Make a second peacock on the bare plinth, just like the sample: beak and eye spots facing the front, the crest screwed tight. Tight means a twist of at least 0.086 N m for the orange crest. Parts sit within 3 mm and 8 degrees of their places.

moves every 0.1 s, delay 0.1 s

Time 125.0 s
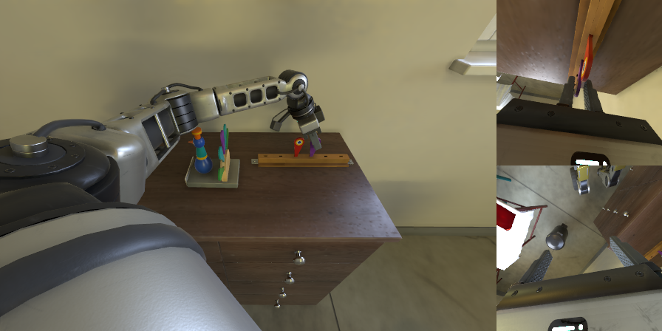C544 R577527237500600500430500571110e610505182 L557595371550587499501500600018e463551344 E545544

hold
hold
hold
hold
hold
L500489500
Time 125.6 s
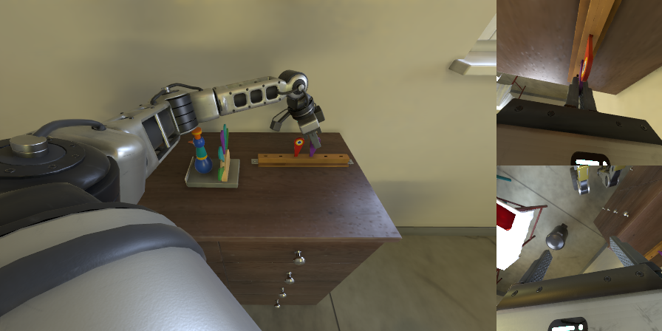C544 R577527237500600500430500571110e610505182 L557595371550587499501500600004e463551344 E545544

L500476500
L498464500
L497455500500501500500
L495445500
L492439500
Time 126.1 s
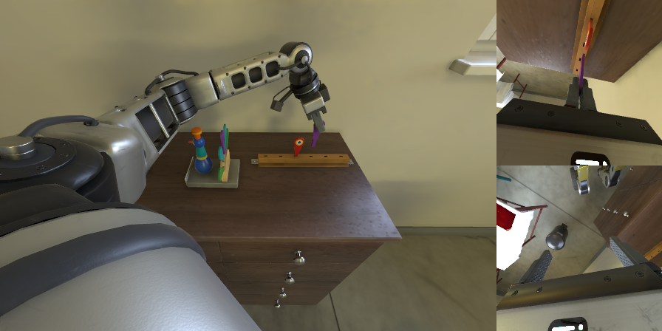C544 R577527237500600500430500571110e610505182 L555573371550587499502500600004e463543345 E545544

L484439500
L474444502500501500500
L458460504
L445476506
L438489508499501500500
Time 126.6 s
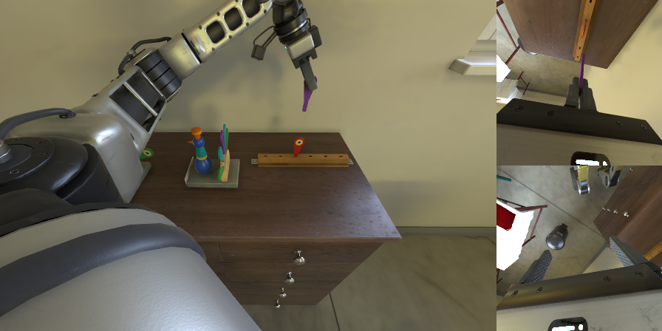C544 R577527237500600500430500571110e610505182 L537547373550586499503499600004e452534345 E545544

L435497508
L435501507
L435501505
L435501503500501501500
L435501501
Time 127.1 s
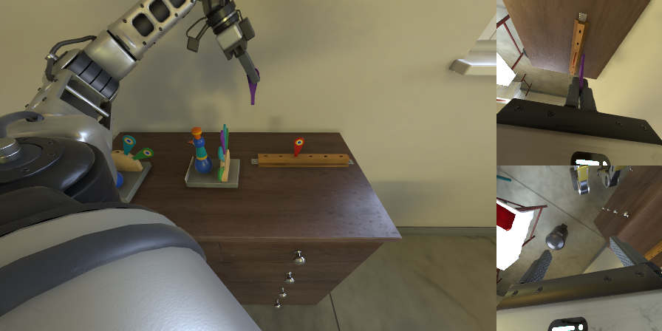C544 R577527237500600500430500571110e610505182 L500547377550587498504500600004e425532336 E545544

L435501498500501500500
L435500495
L436500492
L436500490499501501500e471490465
L436500487e476493467
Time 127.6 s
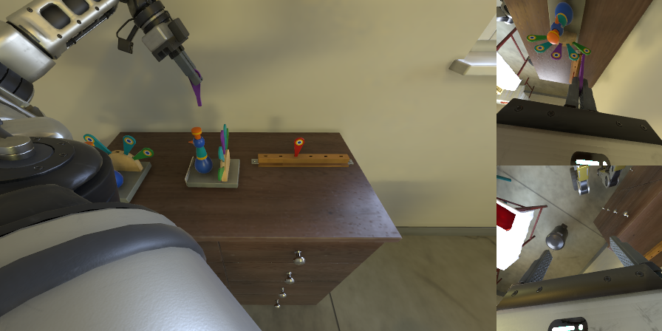C544 R577527237500600500430500571110e610506182 L464547374550587497505500600004e404526317 E545544

L437500484e478495465
L438500482e481496465
L438501480500501500500e485496469
L438503480e488493470
L441507480e491485470
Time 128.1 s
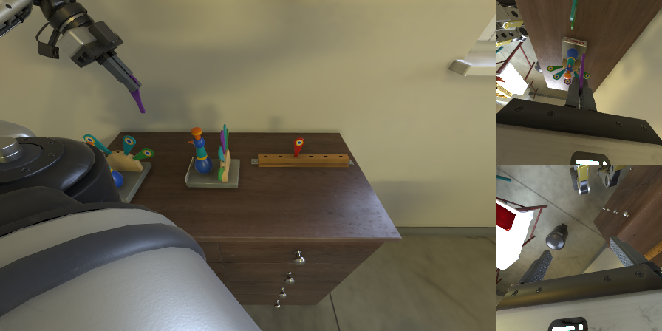C544 R577527237500600500430500571110e610505182 L429547364550586497506500600004e394523298 E545544

L449517483500501501500e494485475
L460528488
L476540494
L489545498
L496537500
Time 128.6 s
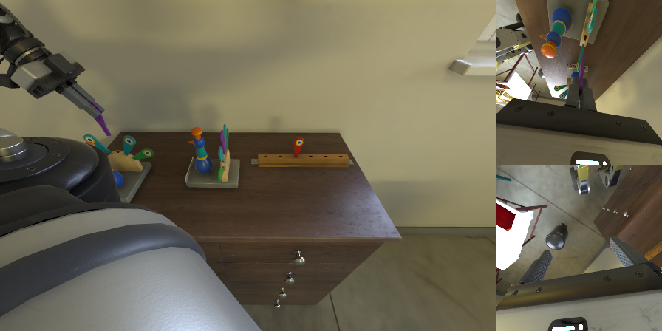C544 R577527237500600500430500571110e610506182 L411565359550586496507500600004e391522289 E545544

L499525500
L501513500
hold
L500500500
hold
hold
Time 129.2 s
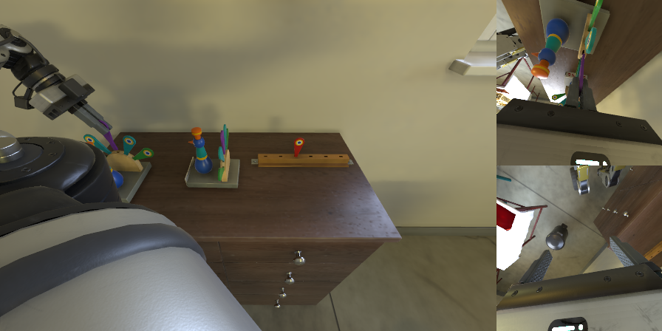C544 R577527237500600500430500571110e610506182 L410572359550587497507500600004e391524289 E545544

L500501500
L501503500
L501505500
L500505500
L500505500
L500506500e500504500
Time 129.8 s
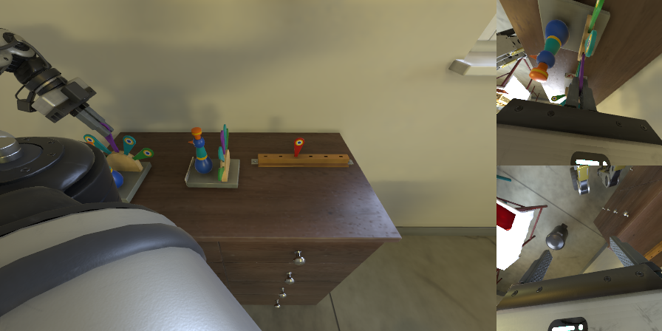C544 R577527237500600500430500571110e610506182 L410574359550587496507500600004e391524289 E545544

L500506500e499506501
L500505500
L500506500
L500506500
L500505500
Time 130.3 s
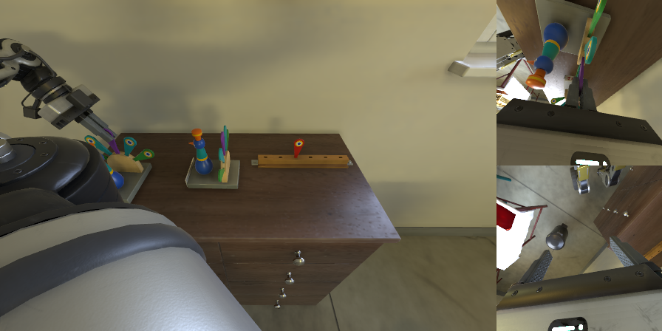C544 R577528237500600500430500571110e610506182 L410578359550587496507500600004e390527289 E545544

L500506500
L500505500
hold
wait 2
L500501500500499500515
L500501500500499500514
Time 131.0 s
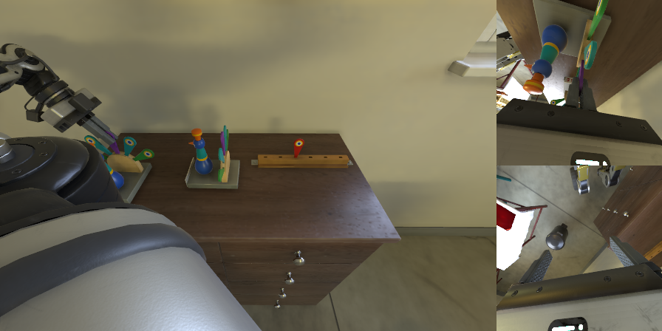C544 R577528237500600500430500571110e610506182 L410580359550587497507500600012e390527289 E545544

hold
hold
hold
hold
hold
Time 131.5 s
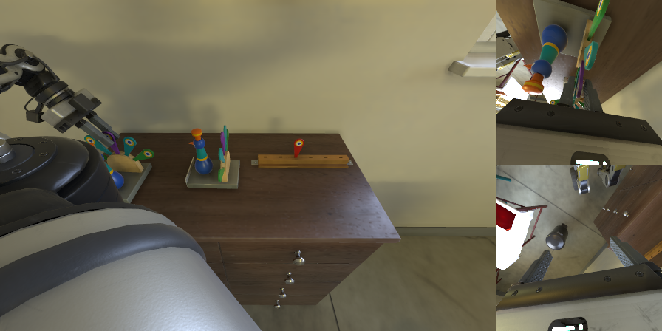C544 R577528237500600500430500571110e610506182 L410580359550587497507500600018e390527289 E545544

L495491501
L490481501
L488473498
L489469495
L498469487e499492489
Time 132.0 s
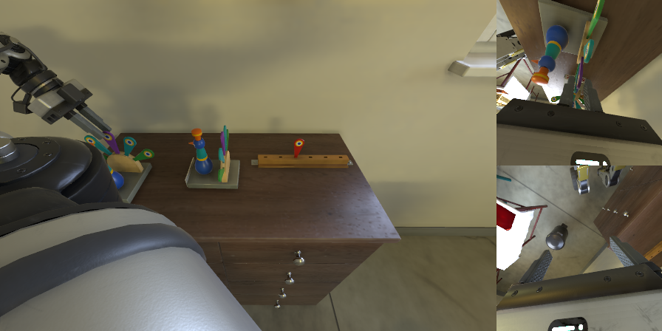C544 R577528237500600500430500571110e610506182 L406571358550587497507500600018e391524289 E545544

L509471480499500500540e498493480
L515474477500501500540e498493477
L516479478500501499540e498495479
L513484482499500499540
L509489488500500500537
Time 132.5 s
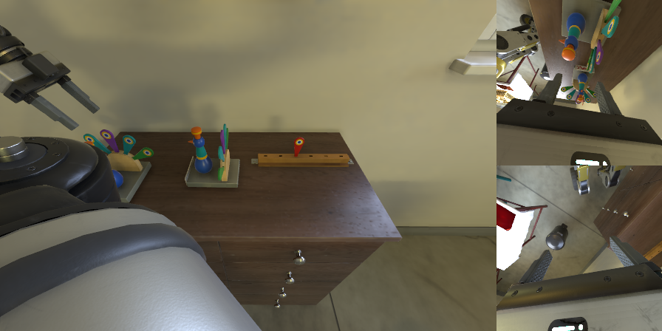C544 R577527237500600500430500571110e610505182 L412556348550587497507500600087e389519278 E545544

L505495494500500500500
hold
hold
hold
hold
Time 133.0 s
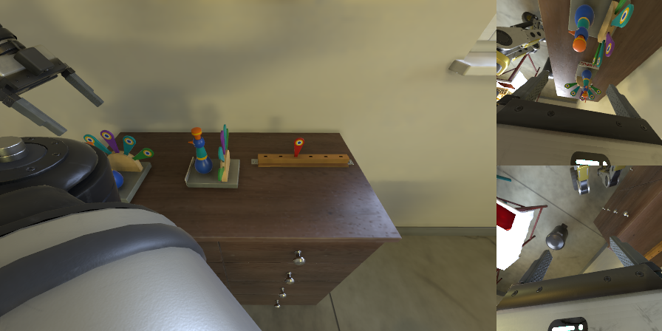C544 R577527237500600500430500571110e610506182 L413554345550587497507500600110e389519276 E545544

hold
hold
hold
hold
hold
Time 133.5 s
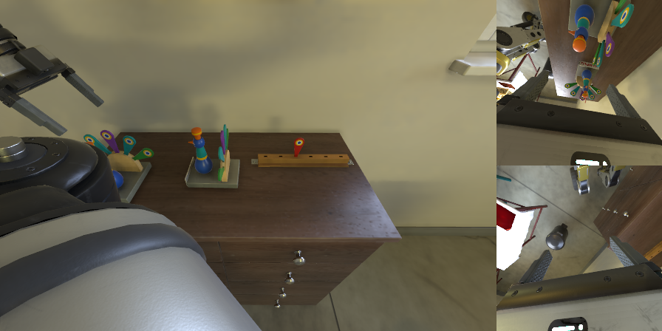C544 R577527237500600500430500571110e610506182 L413554345550587497507500600110e389519276 E545544

done
